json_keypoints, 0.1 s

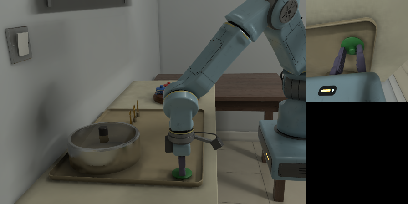R 443 365 27, 0 1 -100, -11 99 1, 27. Base. Camera 369 1107 457, 18 -94 -30, -98 -18 -5
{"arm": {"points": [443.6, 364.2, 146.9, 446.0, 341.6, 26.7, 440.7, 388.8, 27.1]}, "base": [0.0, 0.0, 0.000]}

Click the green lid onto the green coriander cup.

{"arm": {"points": [443.6, 364.1, 146.9, 444.5, 355.2, 26.8, 442.3, 375.1, 27.0]}, "base": [0.1, -0.2, 0.000]}
